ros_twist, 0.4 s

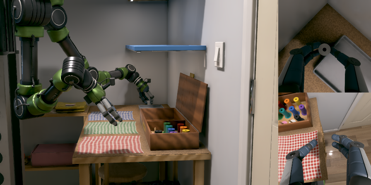R 394 -358 145, 61 -4 -79, -8 -100 -1, 38, tips 0 -29 146, 12 27 146, -12 27 147. L 614 631 38, 40 30 -87, 60 -80 0, 21, tips 0 20 145, 12 -18 146, -12 -19 146. Base. Camera 383 -1587 410, 7 99 -14, 100 -8 -1

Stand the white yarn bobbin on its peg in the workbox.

right_twist: {linear: {x: 0.000, y: 0.000, z: 0.000}, angular: {x: 0.00, y: 0.00, z: 0.00}}
right_gripper: {position: 0.038}
right_thumb: {thumb_x: 0.000, thumb_y: 0.000, thumb_z: 0.000}
right_index: {index_x: 0.000, index_y: 0.000, index_z: 0.000}
right_middle: {middle_x: 0.000, middle_y: 0.000, middle_z: 0.000}
left_twist: {linear: {x: -0.001, y: -0.001, z: 0.030}, angular: {x: 0.00, y: 0.00, z: 0.00}}
left_gripper: {position: 0.007}
left_thumb: {thumb_x: 0.000, thumb_y: 0.000, thumb_z: 0.000}
left_index: {index_x: 0.000, index_y: 0.000, index_z: 0.000}
left_middle: {middle_x: 0.000, middle_y: 0.003, middle_z: 0.001}
cmd_vel: {linear: {x: 0.000, y: 0.000}, angular: {z: 0.000}}
